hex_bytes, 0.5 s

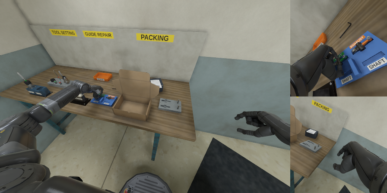R 388 359 211, -24 87 43, 14 -41 90, 19, tips 15 23 125, 15 70 126, 6 44 74, -10 40 66, -21 39 60. L -377 545 578, -12 99 9, -25 5 -97, 12, tips 18 -28 106, 17 -66 108, 6 -45 63, -10 -42 56, -22 -41 51. Base. Head 14 42. Camera 560, 0 69 72, 100 1 0

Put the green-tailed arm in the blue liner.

800800800800800800CDA800800800800800800800800800800800800800800800800800800800800800D037F284E8077FA7A4812800800800800800800800800800800800800800800
